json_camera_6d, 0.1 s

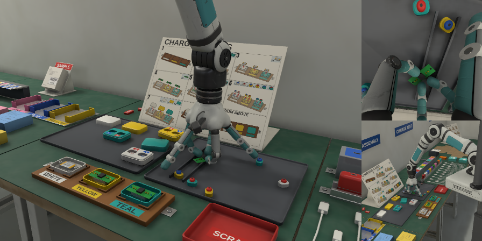R 62 94 775, -2 94 34, -29 -33 90, 22, tips 0 -19 133, 113 -37 129, 11 15 133, -11 15 133, -113 -37 129. Base. Camera 370, 2 -94 -35
{"arm": {"position": [0.062, 0.094, 0.775], "rotation": [-0.957, 0.080, -0.278, -0.288, -0.335, 0.897], "gripper": 0.022, "thumb": [0.000, -0.019, 0.133], "index": [0.113, -0.037, 0.129], "middle": [0.011, 0.015, 0.133], "ring": [-0.011, 0.015, 0.133], "little": [-0.113, -0.037, 0.129]}, "base": [0.000, 0.000, 0.000]}

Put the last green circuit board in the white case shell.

{"arm": {"position": [0.062, 0.094, 0.775], "rotation": [-0.957, 0.080, -0.278, -0.288, -0.335, 0.897], "gripper": 0.021, "thumb": [0.000, -0.018, 0.133], "index": [0.113, -0.036, 0.129], "middle": [0.011, 0.015, 0.133], "ring": [-0.011, 0.014, 0.133], "little": [-0.113, -0.037, 0.129]}, "base": [0.000, 0.000, 0.000]}
